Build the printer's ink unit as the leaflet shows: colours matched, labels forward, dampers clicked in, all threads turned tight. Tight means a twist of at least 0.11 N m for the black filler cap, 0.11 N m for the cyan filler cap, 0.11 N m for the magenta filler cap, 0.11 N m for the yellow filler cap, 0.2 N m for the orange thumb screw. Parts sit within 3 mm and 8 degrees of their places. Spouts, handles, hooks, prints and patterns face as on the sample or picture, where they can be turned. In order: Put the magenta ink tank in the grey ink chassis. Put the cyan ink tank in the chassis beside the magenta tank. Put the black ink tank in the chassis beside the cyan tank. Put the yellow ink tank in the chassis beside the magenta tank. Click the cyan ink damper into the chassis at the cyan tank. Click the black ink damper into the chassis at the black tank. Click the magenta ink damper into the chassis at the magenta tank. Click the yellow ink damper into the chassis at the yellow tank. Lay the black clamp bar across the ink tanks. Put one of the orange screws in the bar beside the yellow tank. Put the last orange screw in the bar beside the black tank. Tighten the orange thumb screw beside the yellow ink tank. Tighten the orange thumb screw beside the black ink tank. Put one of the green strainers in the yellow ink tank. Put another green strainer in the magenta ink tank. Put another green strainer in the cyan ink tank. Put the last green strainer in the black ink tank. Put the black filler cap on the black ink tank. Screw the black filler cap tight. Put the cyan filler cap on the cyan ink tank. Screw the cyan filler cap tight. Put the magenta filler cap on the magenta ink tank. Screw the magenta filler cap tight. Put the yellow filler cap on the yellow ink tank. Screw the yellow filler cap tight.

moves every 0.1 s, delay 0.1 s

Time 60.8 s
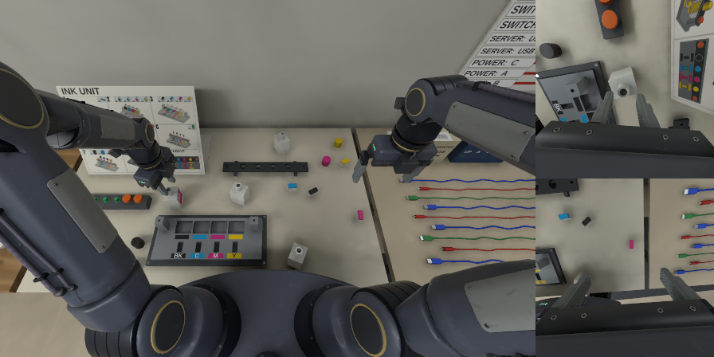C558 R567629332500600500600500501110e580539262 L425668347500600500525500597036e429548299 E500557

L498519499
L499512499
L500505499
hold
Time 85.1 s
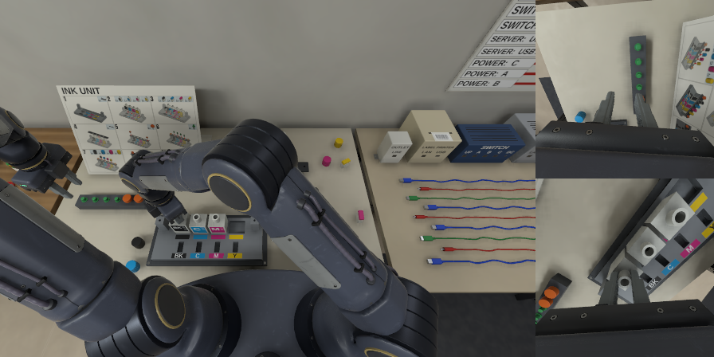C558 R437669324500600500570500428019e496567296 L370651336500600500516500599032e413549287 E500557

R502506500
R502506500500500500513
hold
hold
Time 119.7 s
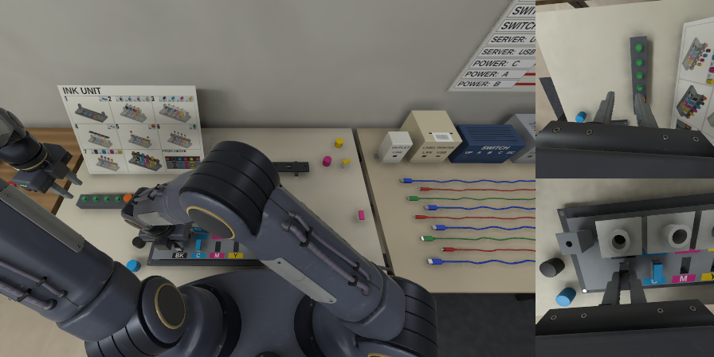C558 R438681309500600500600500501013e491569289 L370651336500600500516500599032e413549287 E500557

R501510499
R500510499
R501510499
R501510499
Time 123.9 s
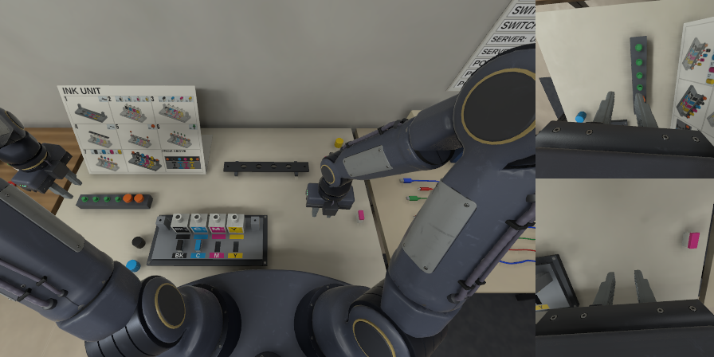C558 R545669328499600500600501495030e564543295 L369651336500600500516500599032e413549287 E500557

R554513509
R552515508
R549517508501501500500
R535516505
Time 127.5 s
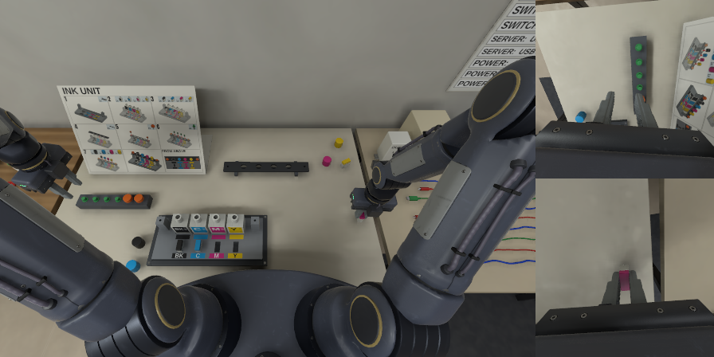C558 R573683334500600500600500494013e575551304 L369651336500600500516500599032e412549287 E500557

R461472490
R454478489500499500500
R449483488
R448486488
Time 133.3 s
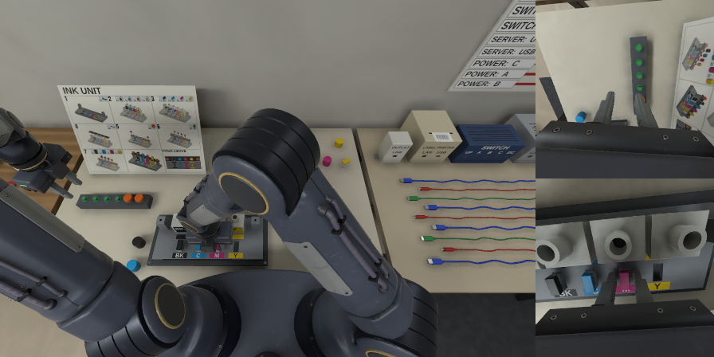C558 R464682309500600500600500501026e504557291 L370651336500600500516500599032e413549287 E500557

R509456505500504500504
R523461515500508500500
R537472525500511500500
R546483531500512500500
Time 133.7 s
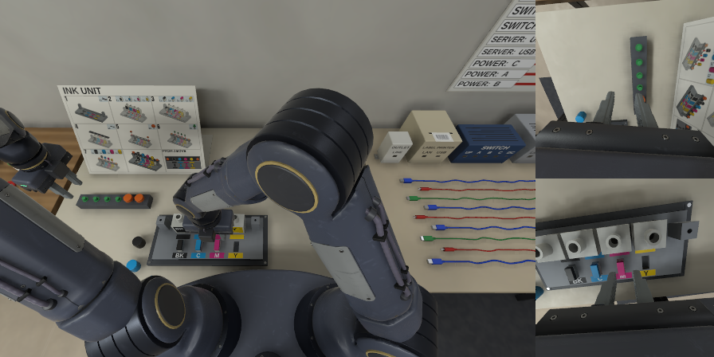C558 R471666313500600500600500493026e517548289 L370651336500600500516500599032e413549287 E500557

R547490532500513500500
R549494533500513500500
R548497532500512500500
R548498533501512499500
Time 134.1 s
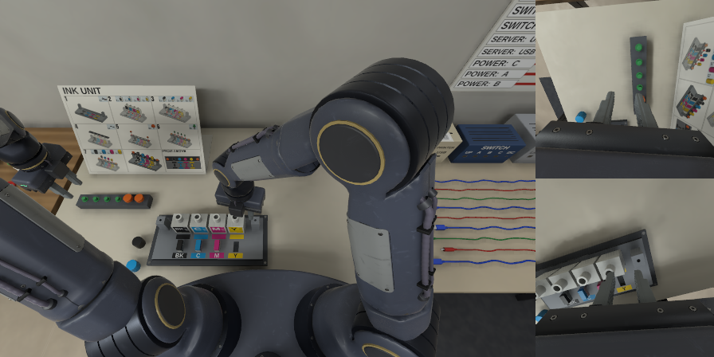C558 R489662327499600499597501475030e530545293 L369651336500600500516500599032e413549287 E500557

R548499533501513499500
R548500533500513500500
R548502532500513500500
R549503533500513500500
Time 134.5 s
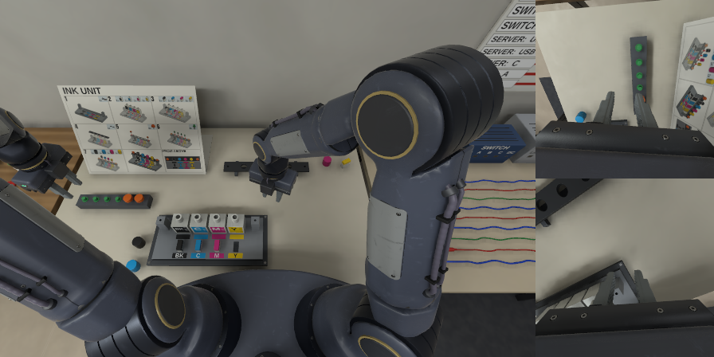C558 R509661341500600500591500458030e539545298 L369651336500600500516500599032e413549287 E500557

R548503533501512500500
R549504533501512500500
R549505533500513499500
R549507533500513499500
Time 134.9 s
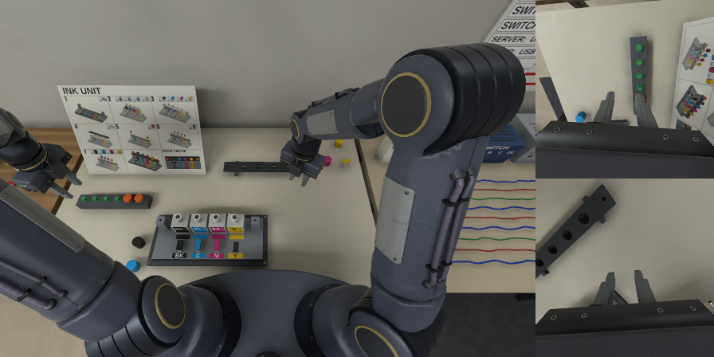C558 R528662355499600500582500443030e547548305 L369651336500600500516500599032e413549287 E500557

R548507533500513500500
R547508532501512500500
R548510532501512500500
R548512532500513500500
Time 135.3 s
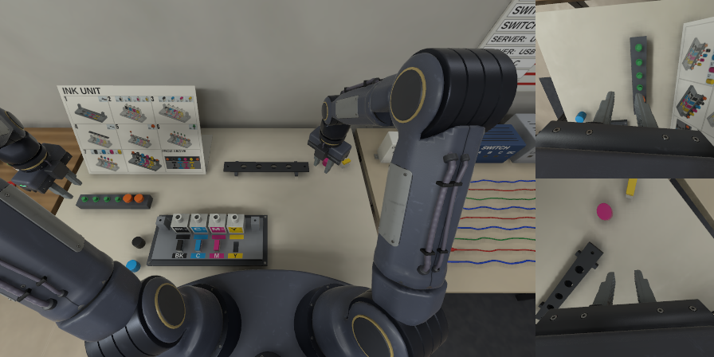C558 R548665369500600500570500429030e554554313 L369651336500600500516500599032e413549286 E500557

R547514532500513500500
R543518530501512500500
R540523528501511500500
R527525518501508500500
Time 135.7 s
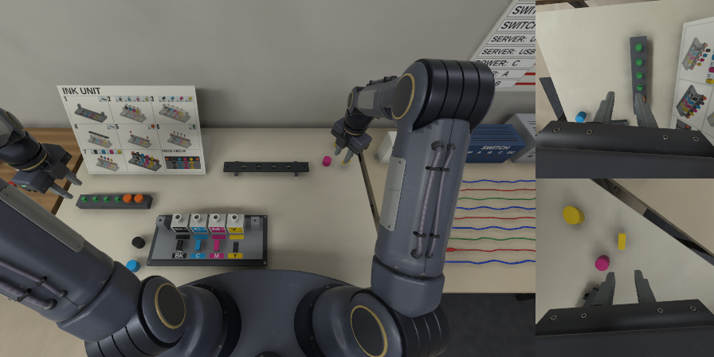C558 R566672382500600500556500417030e560565324 L369651336500600500516500599032e413549286 E500557

R513523508501505500500
R502514501
hold
R500501499
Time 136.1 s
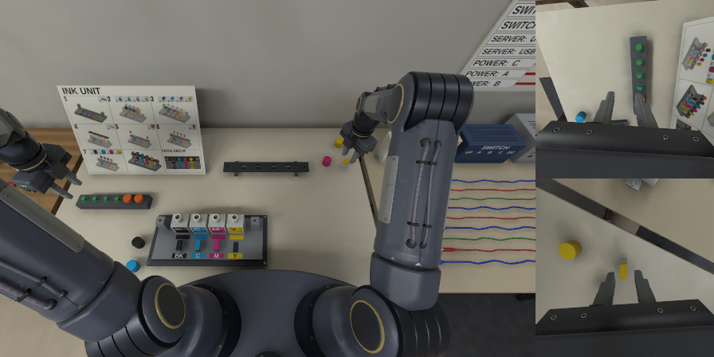C558 R571679386499600500551500414030e561570327 L369651335500600500516500599032e413549286 E500557

hold
R501502499
R500508500500502500500
R499515500500504500500
R500519500
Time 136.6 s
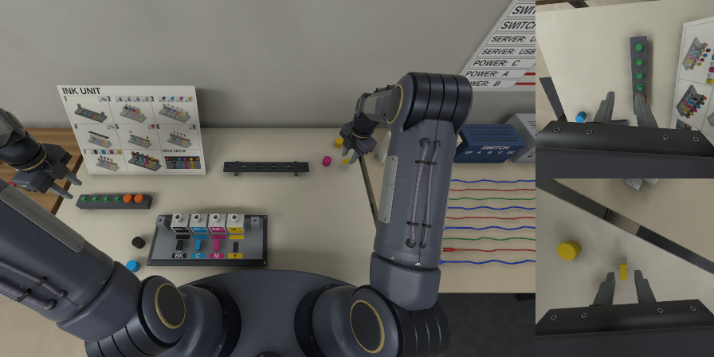C558 R571681386500600500549500413030e561572328 L369651336500600500516500599032e412549286 E500557

R501518500
R500512500500500500500
hold
hold
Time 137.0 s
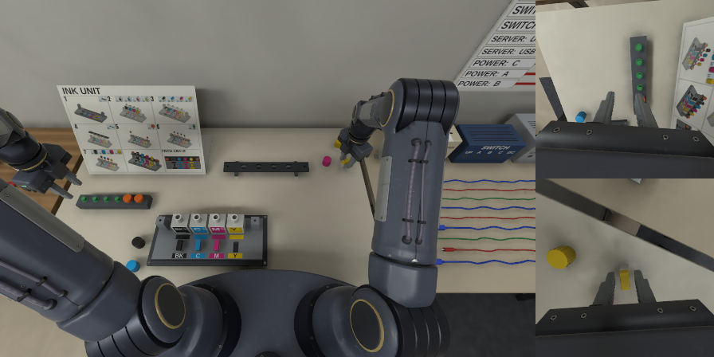C558 R571687387500600500548500412030e561575330 L369651336500600500516500599032e412549286 E500557

R501500498500500500470
hold
hold
hold
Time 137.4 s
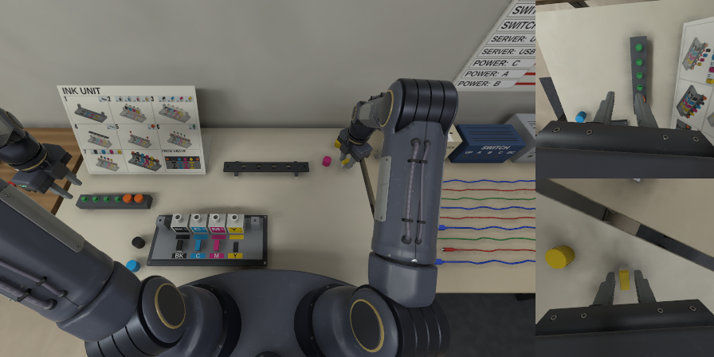C558 R571687386500600500548500412023e561575330 L369651336500600500516500599032e412549286 E500557

hold
hold
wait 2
R500493499
R498484498500499500500
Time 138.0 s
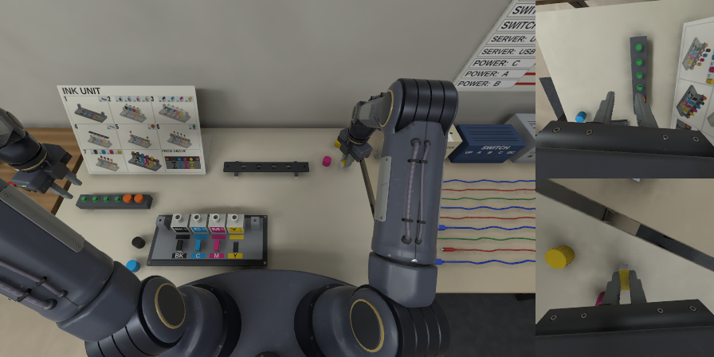C558 R571686386500600500548500412013e561574330 L369651335500600500516500599032e412549286 E500557

R488474490500495500500
R477470480500490500500
R466473471500487500500
R460478466500486500500
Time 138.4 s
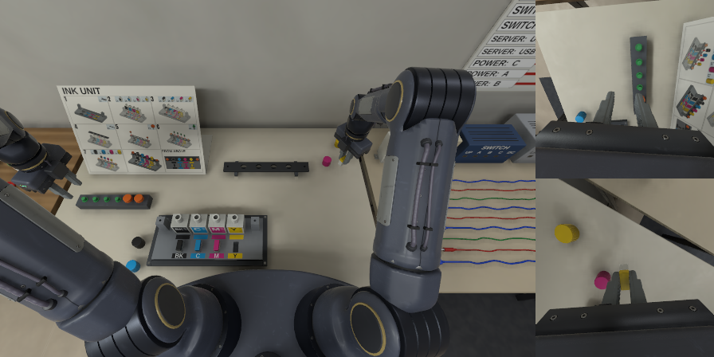C558 R563675380500600500558500418013e557563322 L369651336500600500516500599032e412549286 E500557

R457483463500486500500
R456486462500486500500
R455488462499486500500
R455490462499485500500
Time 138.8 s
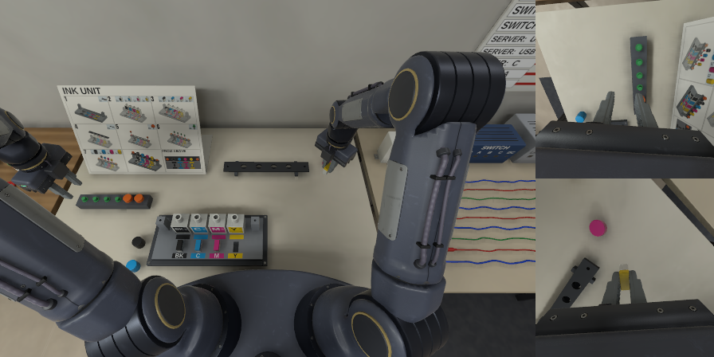C558 R544668364500600501573500432013e551552311 L369651336500600500516500599032e413549287 E500557

R456492463499486500500
R456493462500486501500
R456494463500486501500
R455496462500485500500
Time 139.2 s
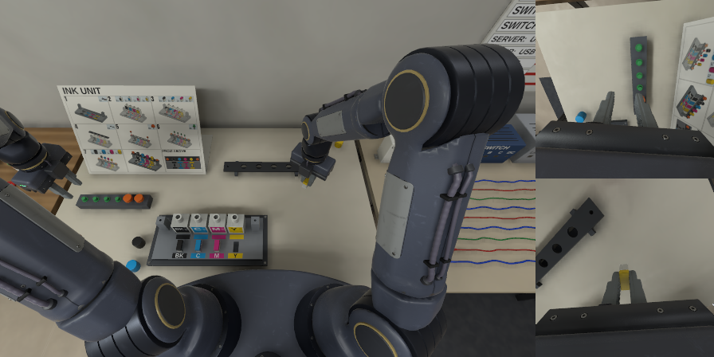C558 R526665349500600500586500448013e545546302 L369651336500600500516500599032e413549287 E500557

R455497462500486500500e485492484
R455498461500486500500e485494485
R456499462499486500500e483496486
R456501462499486500500e479498486
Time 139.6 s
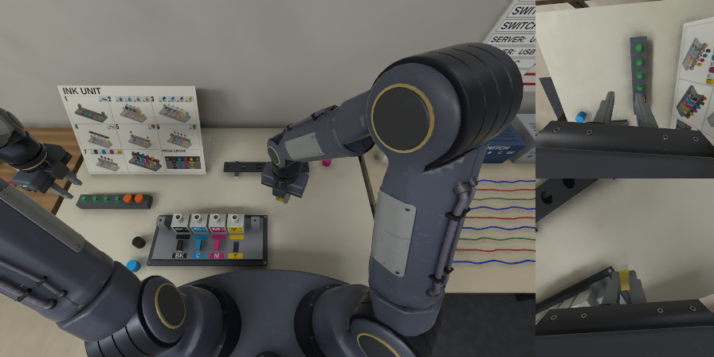C558 R507664333501600500594499467013e537544296 L369651336500600500516500599032e413549287 E500557

R454503462500486501500
R454505461500486501500
R455509461500486501500
R458514464500486500500
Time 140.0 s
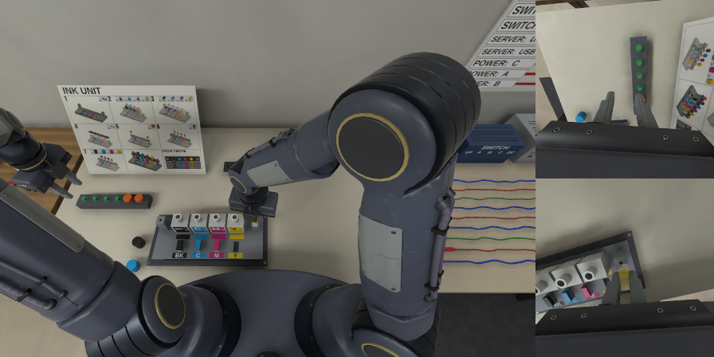C558 R488665317500600500599500487013e526544290 L369651336500600500516500599032e413549287 E500557

R467524472500488500500
R478532481500490501500
R490531491
R497523496500498501500
